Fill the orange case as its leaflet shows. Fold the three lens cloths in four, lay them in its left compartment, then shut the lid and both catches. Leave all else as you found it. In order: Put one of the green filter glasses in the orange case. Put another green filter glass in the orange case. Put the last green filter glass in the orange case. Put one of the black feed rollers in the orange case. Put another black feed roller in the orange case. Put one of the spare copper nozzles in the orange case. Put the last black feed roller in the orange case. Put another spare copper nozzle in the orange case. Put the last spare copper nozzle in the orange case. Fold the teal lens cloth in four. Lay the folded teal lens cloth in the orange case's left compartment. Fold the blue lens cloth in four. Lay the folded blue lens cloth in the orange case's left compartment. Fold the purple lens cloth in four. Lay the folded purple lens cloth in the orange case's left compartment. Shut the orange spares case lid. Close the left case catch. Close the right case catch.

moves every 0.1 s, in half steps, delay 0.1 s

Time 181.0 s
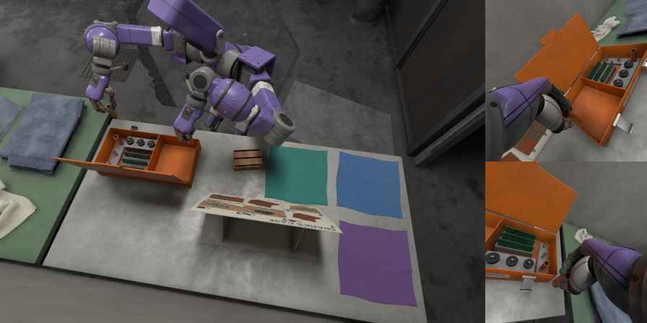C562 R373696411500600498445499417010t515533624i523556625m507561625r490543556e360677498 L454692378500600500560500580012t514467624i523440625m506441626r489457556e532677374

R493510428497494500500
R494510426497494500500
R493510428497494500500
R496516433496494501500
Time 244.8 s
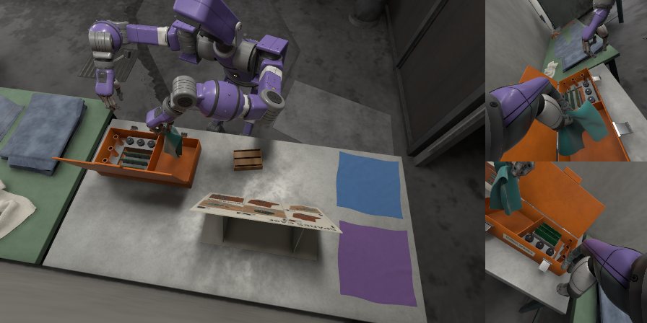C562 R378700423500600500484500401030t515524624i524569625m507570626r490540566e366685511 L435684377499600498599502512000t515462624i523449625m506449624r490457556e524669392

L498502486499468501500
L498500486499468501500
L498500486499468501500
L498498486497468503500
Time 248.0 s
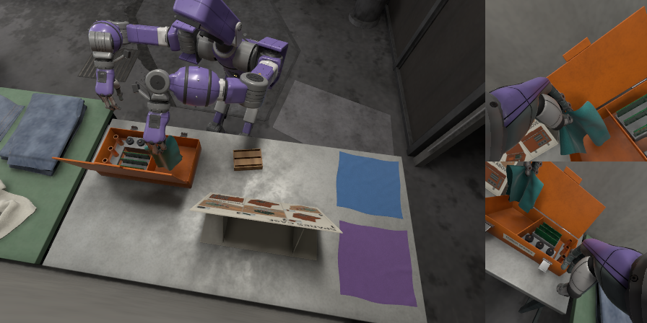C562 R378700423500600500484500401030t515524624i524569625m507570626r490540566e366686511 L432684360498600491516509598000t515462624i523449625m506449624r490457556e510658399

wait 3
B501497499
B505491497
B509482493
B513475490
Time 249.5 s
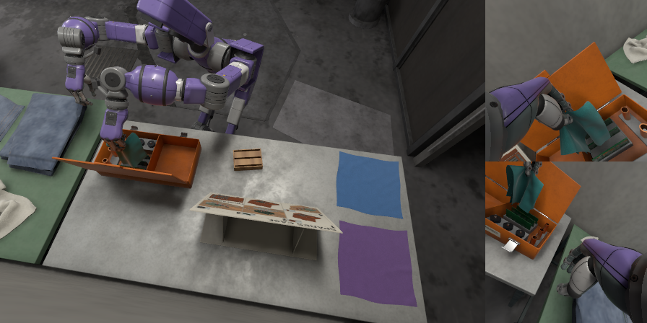C562 R349700429501600500478500402030t515524624i524569625m507570626r490540566e342686518 L399684363498600491521509597000t515462624i523449625m506449624r490457556e479658398

hold
hold
hold
hold
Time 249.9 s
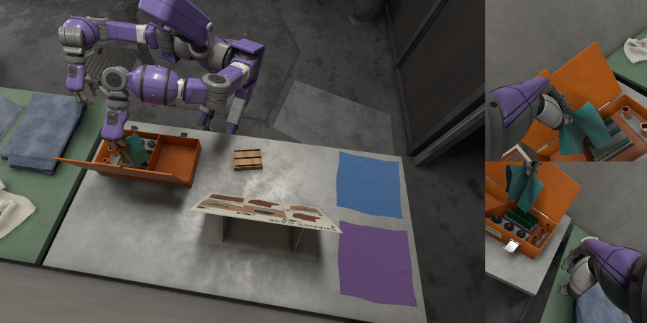C562 R349700429500600500478500402030t515524624i524569625m507570626r490540566e342686518 L400684363498600491521509597000t515462624i523449625m506449624r490457556e480658398

hold
hold
hold
hold
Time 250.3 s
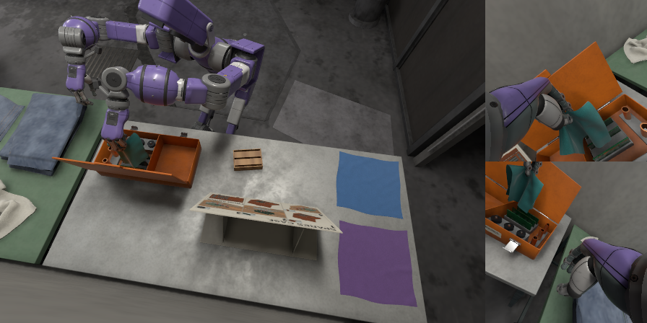C562 R349700429500600500478500402030t515524624i524569625m507570626r490540566e342686518 L400684363498600491521509597000t515462624i523449625m506449624r490457556e480658398

hold
hold
hold
L500500500500504500500
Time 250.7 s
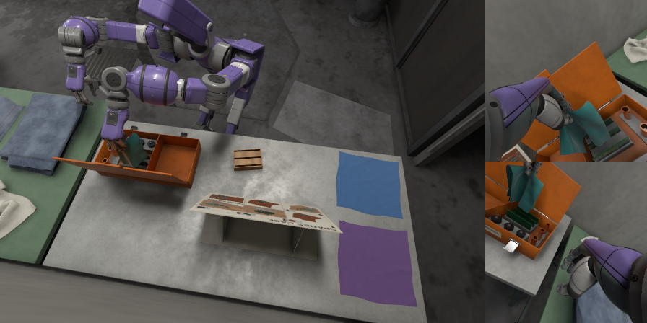C562 R349700429500600500478500402030t515524624i524569625m507570626r490540566e342686518 L400684363498600491521509597000t515462624i523449625m506449624r490457556e480658398

L500500503500510500500
L500500506501516499500
L498500507501522499500
L501500507501526499500
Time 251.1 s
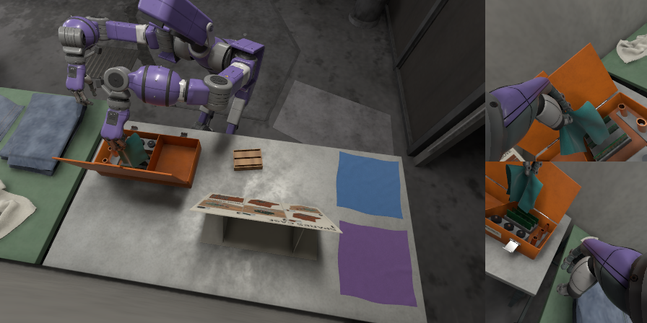C562 R349700429500600500478500402030t515524624i524569625m507570626r490540566e342686518 L400684364498600492530508595000t515462624i523449625m506449624r490457556e481658397

L501500507501528499500
L500500508501530499500
L498502510501532499500
L500502508501532499500
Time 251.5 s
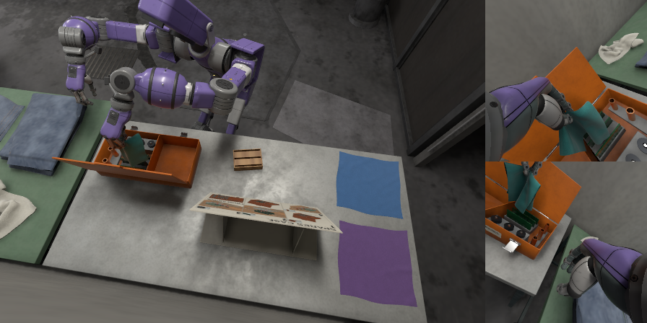C562 R349700429500600500478500402030t515524624i524569625m507570626r490540566e342686518 L400684366497600493549507587000t515462624i523449625m506449624r490457556e485660395

L500500508501532499500
L500500508501530499500e516506494
L500500508501530499500
L500500508501530499500
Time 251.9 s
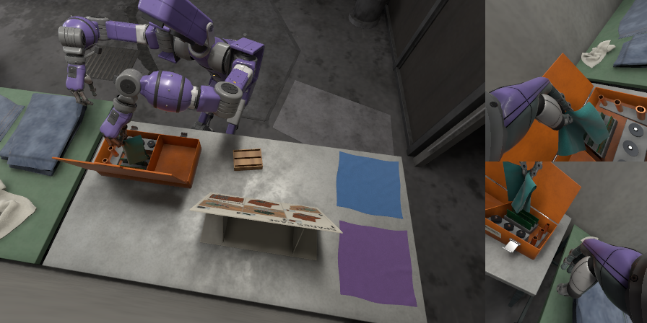C562 R349700429500600500478500402030t515524624i524569625m507570626r490540566e342685518 L400684368497600495568506573000t515462624i523449625m506449624r490457556e489662393

L500502508501530499500
L500500508501530499500
L498500510501532499500
L498500510501532499500
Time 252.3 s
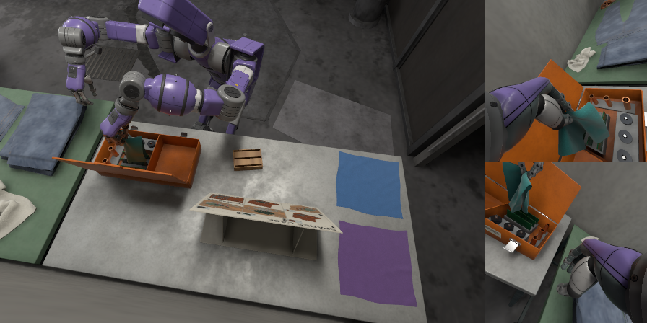C562 R349700429500600500478500402030t515524624i524569625m507570626r490540566e342685518 L399684370497600496583505556000t515462624i523449625m506449624r490457556e491664391

L500502508501530499500
L500500508501530499500
L500500508501530499500
L498500510501532499500e497504500
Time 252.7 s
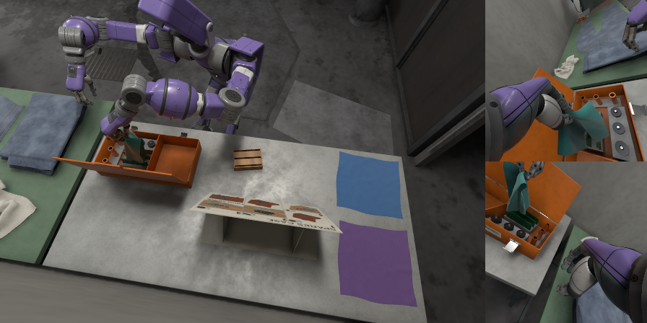C562 R349700429500600500478500402030t515524624i524569625m507570626r490540566e342685518 L399684372498600497593503536000t515462624i523449625m506449624r490457556e491667391

L498502510501530499500
L500500508501530499500
L500500508501530499500
L498500507501532499500
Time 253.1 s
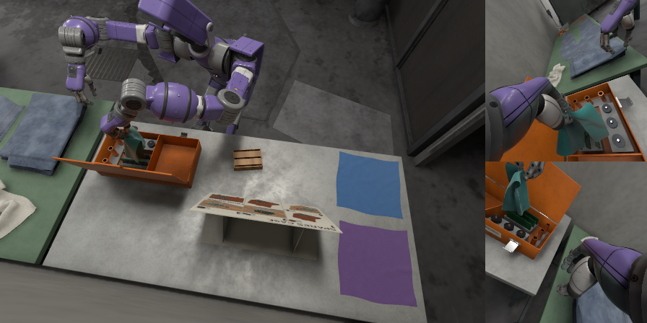C562 R349700429500600500478500402030t515524624i524569625m507570626r490540566e342685518 L399684374498600499599502514000t515462624i523449625m506449624r490457556e489669390

L500502508501530499500
L500502508501528499500
L500500508500524497500
L498500504500518497500
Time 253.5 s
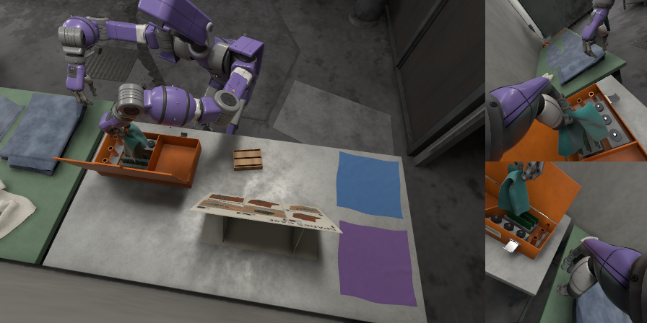C562 R349700429500600500478500402030t515524624i524569625m507570626r490540566e342685518 L399685376499600500600501492000t515462624i523449625m506449624r490457556e486670391

L498500504501512499500
hold
L501500501500502500500
hold
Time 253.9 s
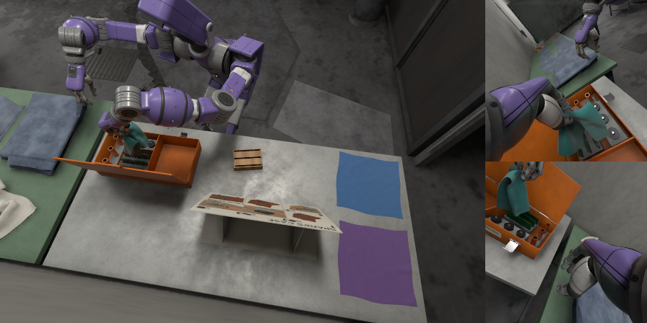C562 R349700429500600500478500402030t515524624i524569625m507570626r490540566e342685518 L399685376500600500599500485000t515462624i523449625m506450624r490457556e484671391

hold
hold
hold
hold
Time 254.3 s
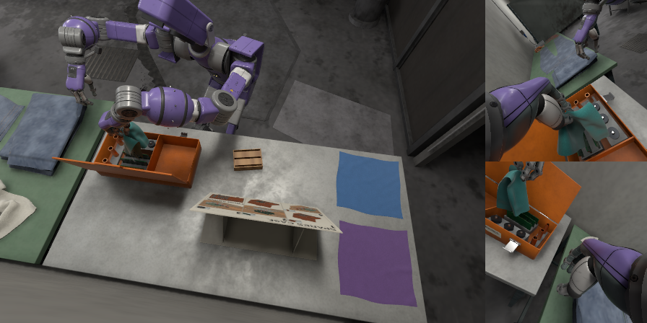C562 R349700429500600500478500402030t515524624i524569625m507570626r490540566e342685518 L399685376500600500599500484000t515462624i523449625m506450624r490457556e484671391

hold
L500506500
L501514499
L504522499
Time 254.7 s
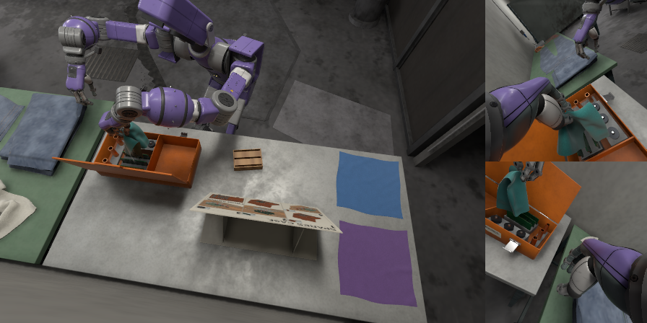C562 R349700429500600500478500402030t515524624i524569625m507570626r490540566e342685518 L399685376500600500599500485000t515462624i523449625m506450624r490457556e484671391

L507528499
L511534498
L517536495
L524534494e533514489
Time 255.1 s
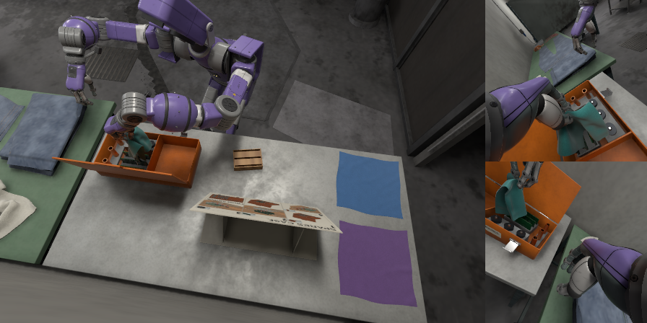C562 R349700429500600500478500402030t515524624i524569625m507570626r490540566e342685518 L401692376500600500599500485000t515462624i523449625m506450624r490457556e487675389

L528530495e537514490
L531526496
L534528496
L533530494
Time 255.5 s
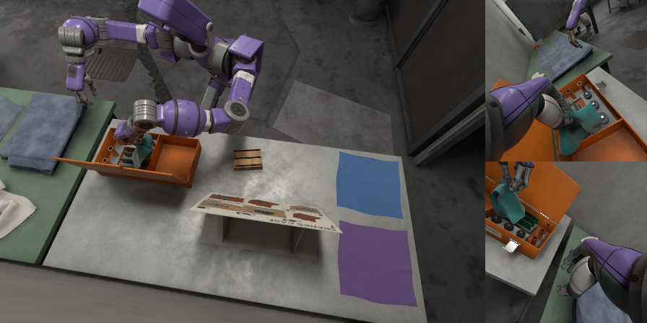C562 R349700429500600500478500402030t515524624i524569625m507570626r490540566e342685518 L407698375500600500599500485000t515462624i523449625m506450624r490457556e494679387

L533528494
L533528494
L533528494
L533528494501500501500
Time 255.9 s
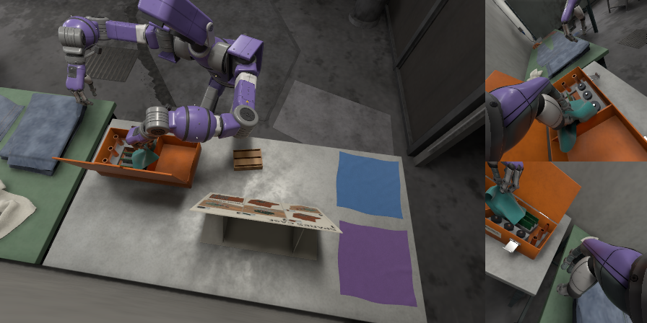C562 R349700429501600500478500402030t515524624i524569625m507570626r490540566e342685518 L414704374500600500599500485000t515462624i523449625m506450624r490457556e502683386

L533528494501500504500
L534528496
L534526496501502501500
L530522494501502504500
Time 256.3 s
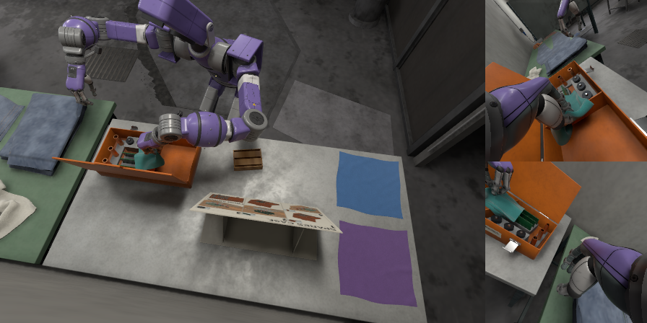C562 R349700429501600500478500402030t515524624i524569625m507570626r490540566e342685518 L421710373498600500599502485000t515462624i523449625m506450624r490457556e511688386

L526522495
L520518498
L514512498
hold
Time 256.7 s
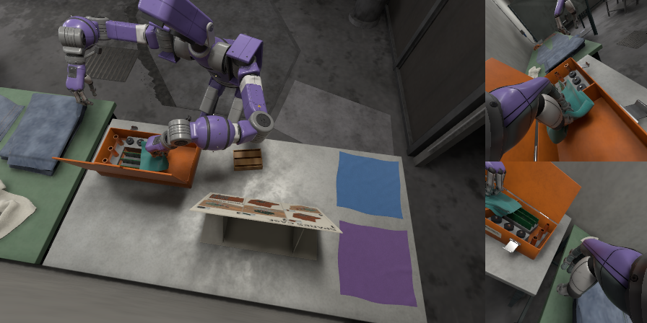C562 R349700429500600500478500402030t515524624i524569625m507570626r490540566e342685518 L426714372496600501599504484000t515462624i523449625m506450624r490457556e517692386

hold
hold
hold
hold
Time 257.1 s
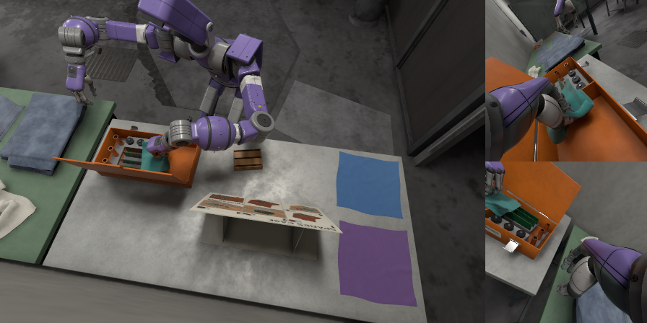C562 R349700429500600500478500402030t515524624i524569625m507570626r490540566e342685518 L427715372496600501599504484000t515462624i523449625m506450624r490457556e518692387

hold
L503504500
L507506499
L514510498
L517512498e522498504
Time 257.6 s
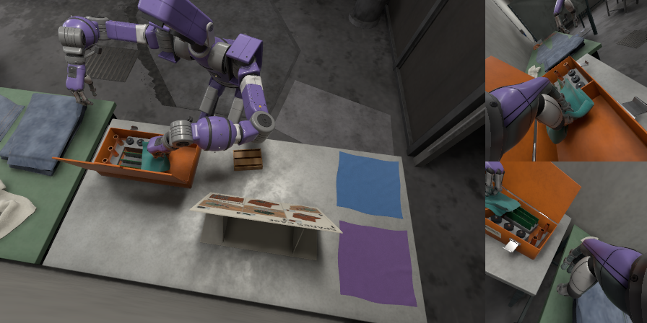C562 R349700429500600500478500402030t515524624i524569625m507570626r490540566e342685518 L427715372496600501599504484000t515462624i523449625m506450624r490457556e518693387

L520514498e527502505
L523516498
L523518495500498500500
L523518495
